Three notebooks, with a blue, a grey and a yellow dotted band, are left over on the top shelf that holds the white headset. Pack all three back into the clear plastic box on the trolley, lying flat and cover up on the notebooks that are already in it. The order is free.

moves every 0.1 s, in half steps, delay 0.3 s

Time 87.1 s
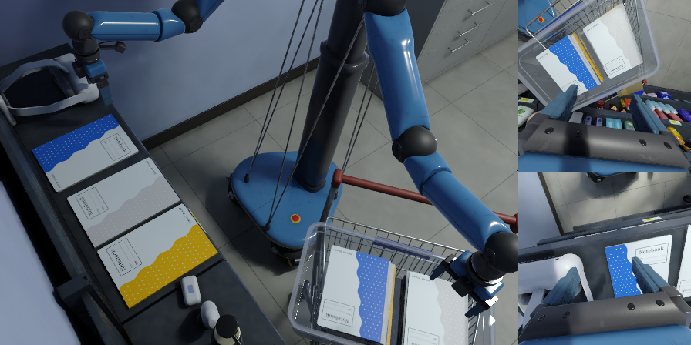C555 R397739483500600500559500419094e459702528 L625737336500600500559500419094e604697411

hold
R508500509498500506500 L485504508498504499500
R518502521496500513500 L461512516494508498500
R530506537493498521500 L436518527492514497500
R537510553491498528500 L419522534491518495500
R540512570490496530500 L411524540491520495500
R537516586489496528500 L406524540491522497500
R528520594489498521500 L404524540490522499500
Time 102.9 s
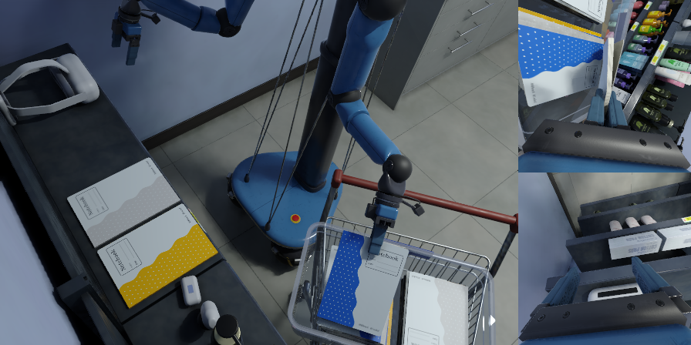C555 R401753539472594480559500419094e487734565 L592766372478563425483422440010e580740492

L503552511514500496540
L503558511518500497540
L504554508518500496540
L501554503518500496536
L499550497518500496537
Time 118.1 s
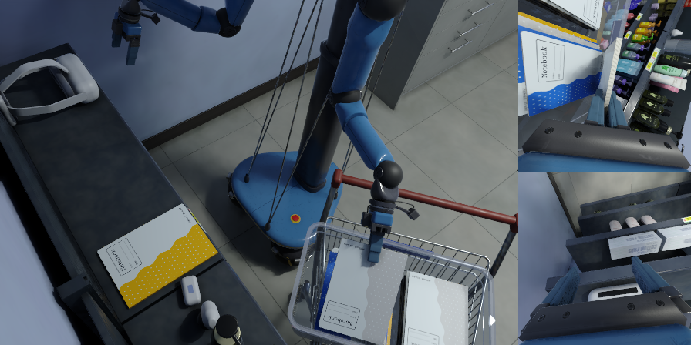C555 R401753539472594480559500419094e487734565 L592769367486558420485419443010e581740492

L506548525521500494540
L506550515521500494534
L503548505521500494535
L501544498523500493500
L499542497525500494508
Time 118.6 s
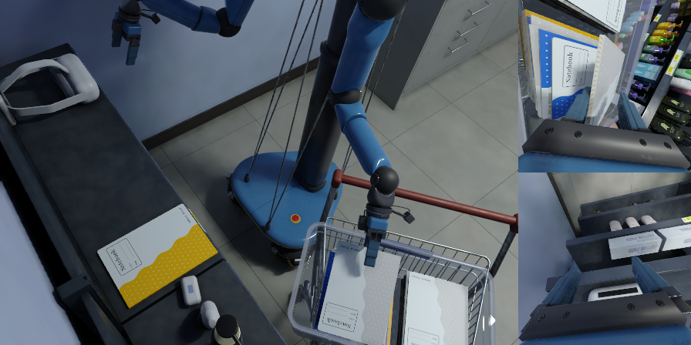C555 R401753540472594480559500419094e487734566 L594783373490571430481430432064e581740491

L500538500530500493500
L501532504532500492500
L501520509532500492500
L502514513530500491500
L504508512526500492500
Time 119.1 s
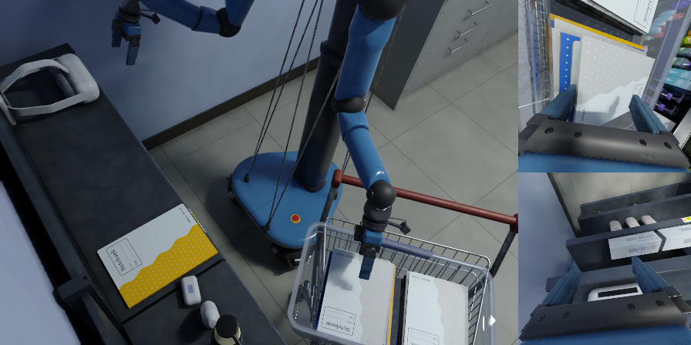C555 R401753539472594480559500419094e487734565 L594794373494584447477447418094e583740483

L503506509521500494500
L502502507513498498500
hold
hold
L496472501
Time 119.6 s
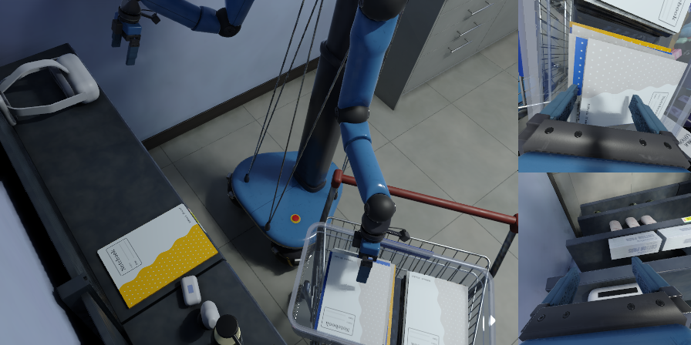C555 R401753540472594480559500419094e487734565 L594798375501595470474471408094e584739473

L489444501500496500500
L470428501504486501500
L450422504507476504500
L437432506506468506500
L429450506508464507500
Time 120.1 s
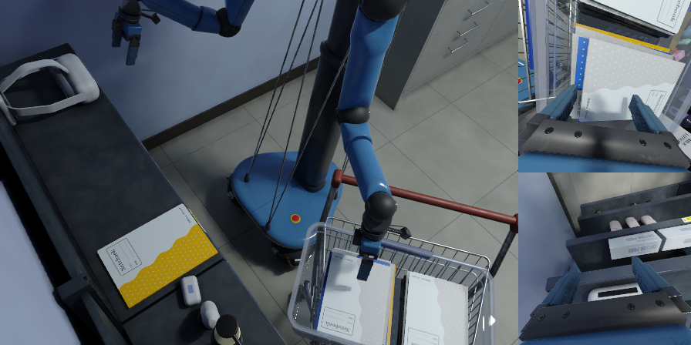C555 R401753539472594480559500419094e487734565 L593790376502596473477474406094e584739471

L426464507508464507500
L428470508508464507500
L427476509508464509500
L427480509506464508500
L429482510506462508500
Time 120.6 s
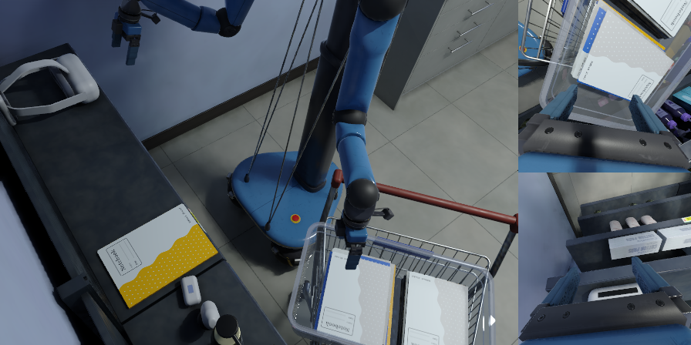C555 R401753539472594480559500419094e487734565 L574775378504598480509480403094e580738466

L429484512506462508500
L429486512506464508500
L430486513505464510500
L432484513505464510500
L434486516505464510500
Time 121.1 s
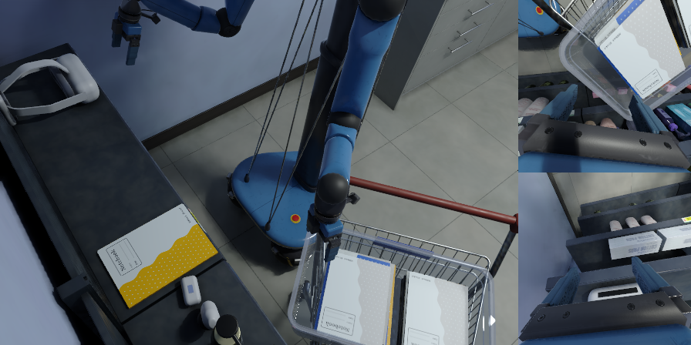C555 R401753540472594480559500419094e487734565 L555770381503599487544487411094e575736461

L434486514505464510500
L436484515505464510500
L436484515503464509500
L437484513503464509500
L439486513505464510500
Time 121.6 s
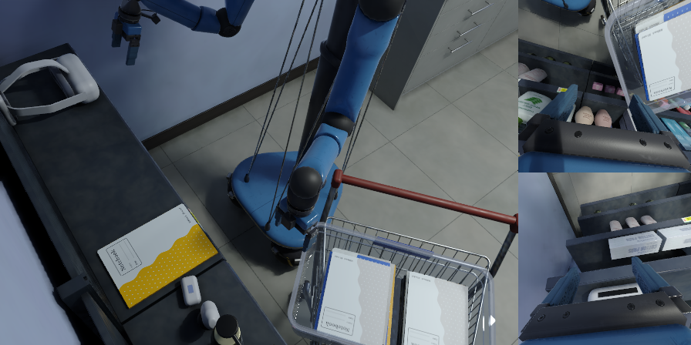C555 R401753540472594480559500419094e487734565 L536766385499600492572495431094e569735458

L441486512505464510500
L442486510503464509500
L442486510503464509500
L445486507503464511500
L446486505503464511500
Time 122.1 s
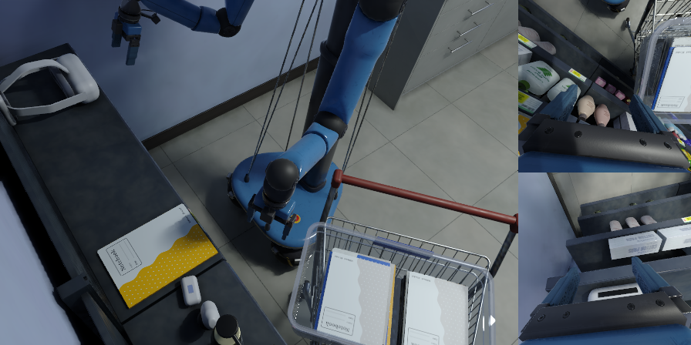C555 R401753540472594480559500419094e487734565 L521763389493600494590503457094e564733455

L446486503503464511500
L448484499503464511500
L450486498503464511500
L449486494503464511500
L449486494503464511500
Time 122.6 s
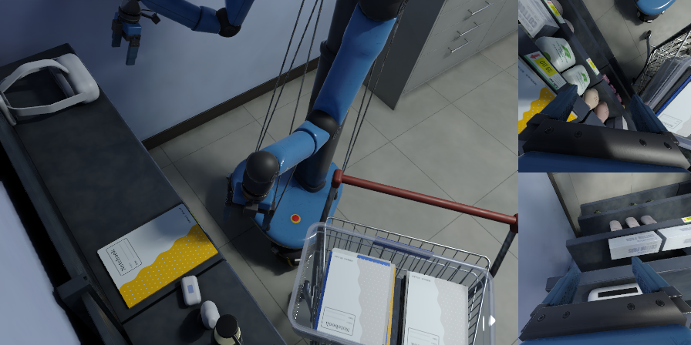C555 R401753540472594480559500419094e487734565 L504759391485599493599514494094e557730453

L450488492503464511500
L451488490500464513500
L451490488500464513500
L449492487500466513500
L449498487498468512500
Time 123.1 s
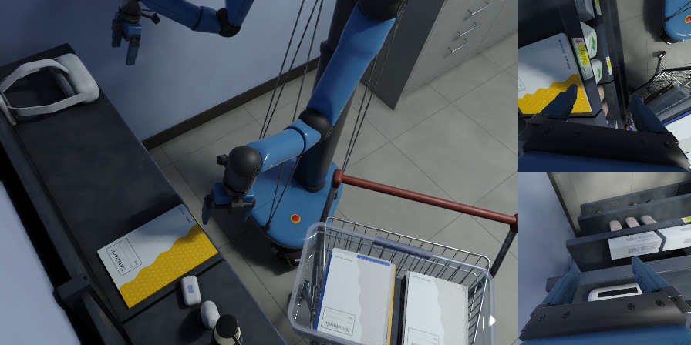C555 R401753540472594480559500419094e487734565 L490755389478597489593524528094e552727451

L453508489497472509500
L460514493497480508500
L478510497498490506500
L492502497
L500500500500500500500
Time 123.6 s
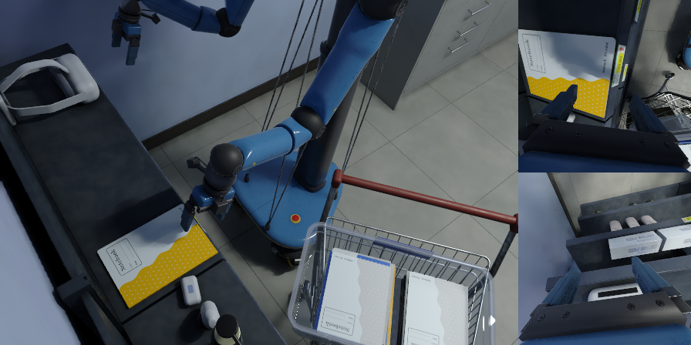C555 R401753540472594480559500419094e487734565 L477755386474595481579532552094e547725450

L502498501
hold
hold
hold
L498512499
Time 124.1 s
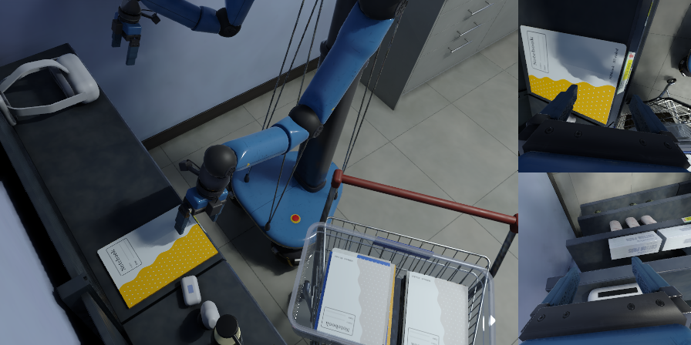C555 R401753540472594480559500419094e487734565 L474756385473594479576534556094e546724450

L497526497503500499500
L496536499
L494540498501500496500
L496538499
L498528499501500498500
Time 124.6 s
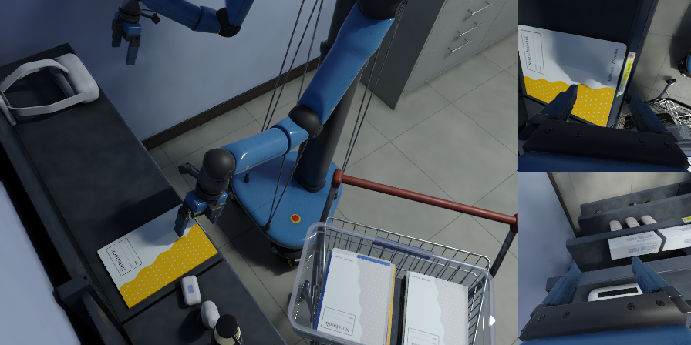C555 R401753540472594480559500419094e487734566 L474761385473594481576533556094e546724450

L508516507
L520506515
L532506523
L539506528
L540504530
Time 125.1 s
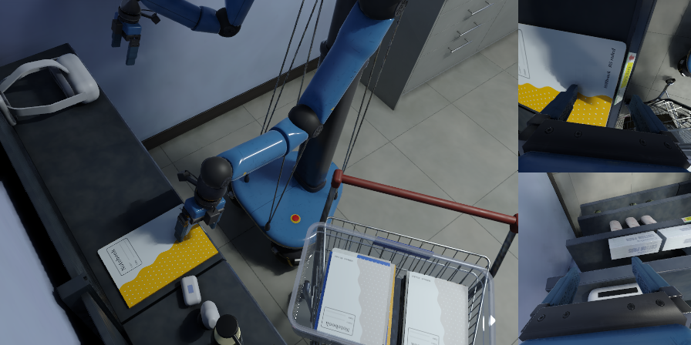C555 R401753540472594480559500419094e487734565 L474767386475595481576532556094e546725450

L540504530
L540504530
L537504527502502501496
L520504515496502511500
L501502503491502522493
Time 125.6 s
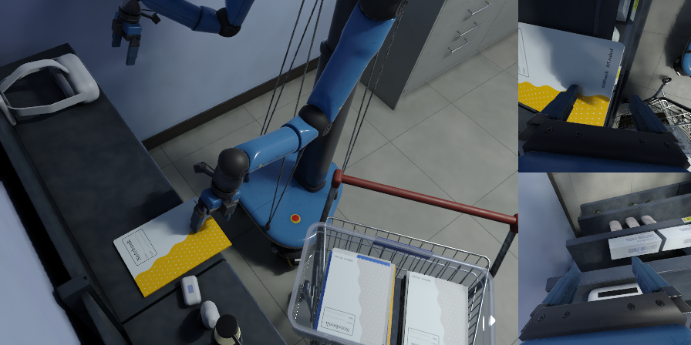C555 R401753540472594480559500419094e487734565 L485767393474595480576532556094e556732459

L492500497487502527500
L489498496484504530496
L489496496484504530500
L491494497484504530496
L491494497484504530500
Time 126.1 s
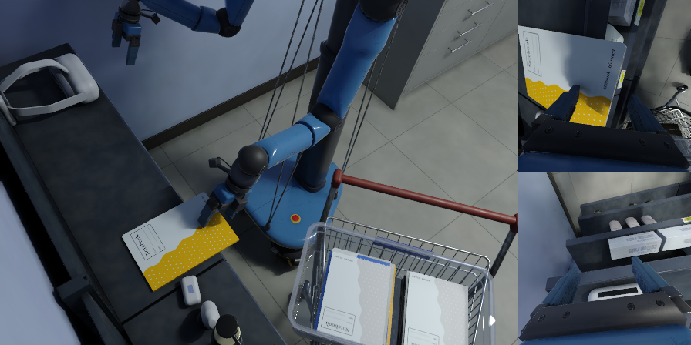C555 R401753539472594480559500419094e487734565 L486768395458587474570550551083e563736465

L491496497484504530494
L491496497484504530500
L492496497481504532493
L492494497481504532500
L494494498482504530492
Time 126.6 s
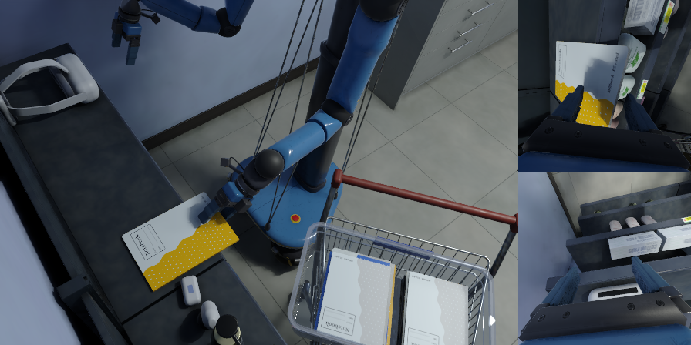C555 R401753540472594480559500419094e487734565 L483766394432564464552577538073e574739475

L496496499480504529500
L496496499480504529490
L496496499480504527500
L498496499480502527490
L498496499481502525500
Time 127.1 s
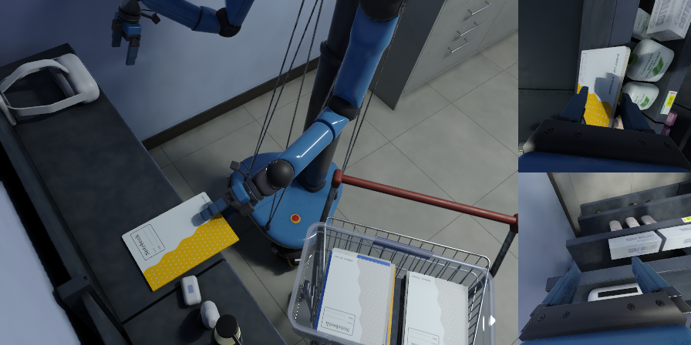C555 R401753540472594480559500419094e487734565 L481765393416535458528594521048e579740481

L500496500482502523494
L500496500484502522500
L500496500487500519500
L500494500489500513500
hold
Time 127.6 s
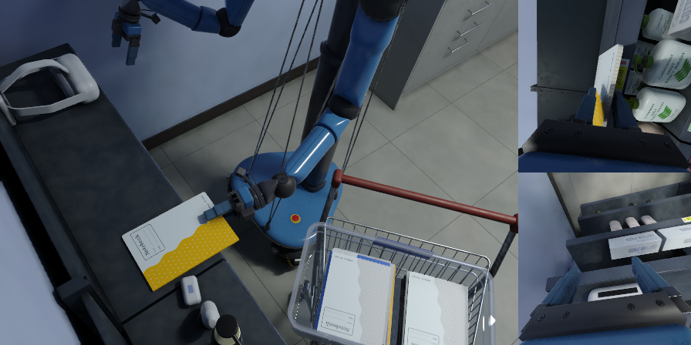C555 R401753540472594480559500419094e487734565 L481765393411510456508600506032e580740481

L500498500
L500500500500500500468
hold
hold
hold
hold
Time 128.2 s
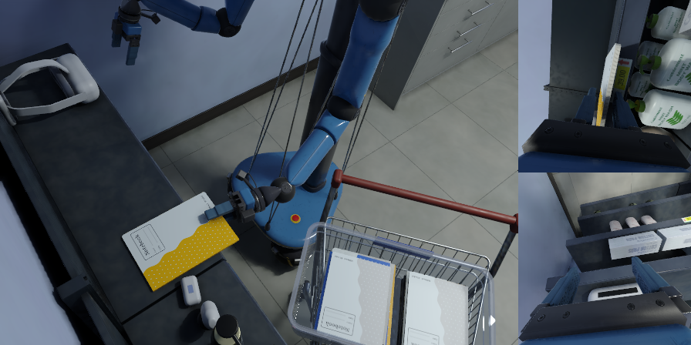C555 R401753540472594480559500419094e487734565 L481764393410500456500600500032e579740480

hold
hold
L500486500
L500466500
L500444500
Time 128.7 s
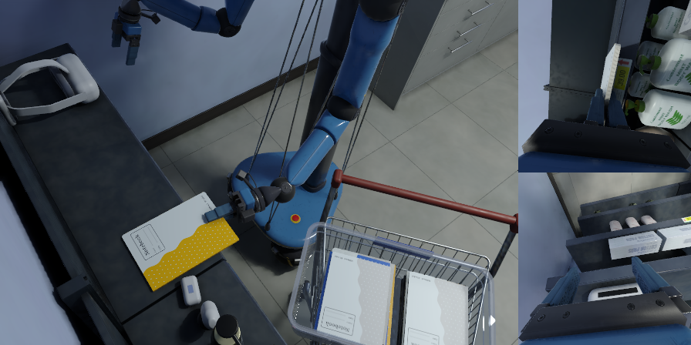C555 R401753540472594480559500419094e487734565 L481764393410500456500600500010e579740480

L499428502
L502428501
L502440501499500504500
L500460500
L500480500
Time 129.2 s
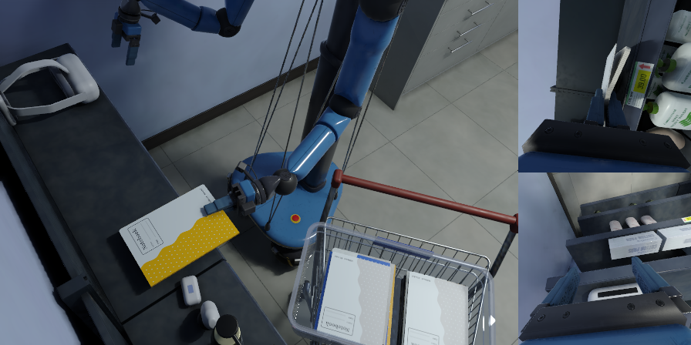C555 R401753539472594480559500419094e487734565 L480752393410501456501600500010e580740482

hold
L500498500
hold
L511488510501504498500
L529476527504508493500
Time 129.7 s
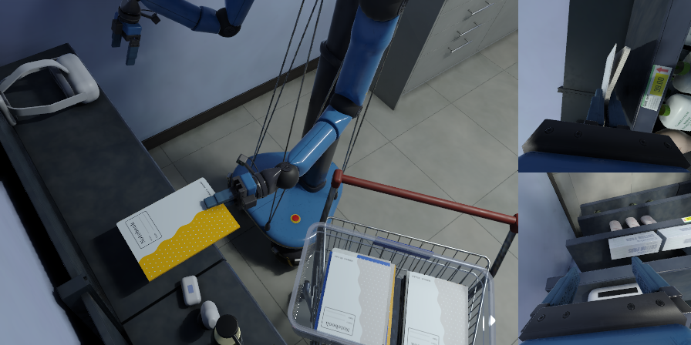C555 R401753539472594480559500419094e487734565 L481745393410500456500600500010e581740483

L548464539511514487500
L563456551514516484500
L575452554516516482500
L579452554517516480500
L585452549519514481500
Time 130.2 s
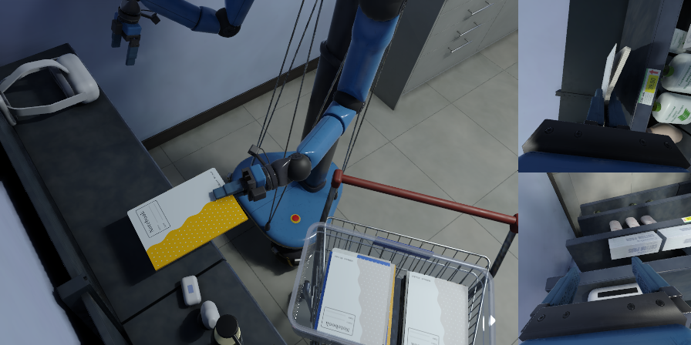C555 R401753539472594480559500419094e487734565 L490739400407513465511599508010e585740490

L587454544518512483500
L590458539518510483500
L595464532518506485500
L601470519517498487500
L605478508515492488500
